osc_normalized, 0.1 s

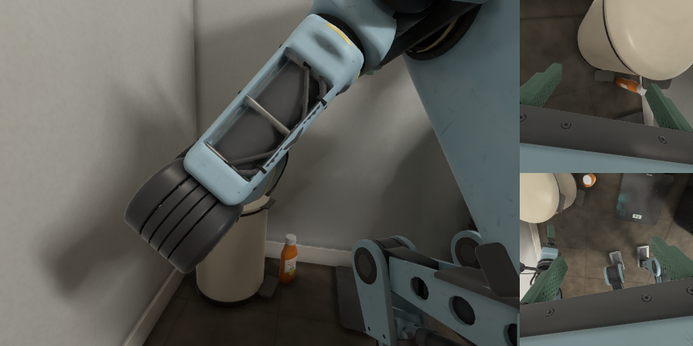R 491 88 755, 0 0 -100, 0 -100 0, 110. L 435 346 414, 46 13 -88, 70 -65 27, 110. Camera -207 456 729, 92 -19 -34, -19 -98 5

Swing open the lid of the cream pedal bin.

[0.000, 0.000, 0.000, 0.000, 0.000, 0.000, -1.00, 0.020, -0.101, -0.008, -0.020, -0.047, -0.012, -1.00]
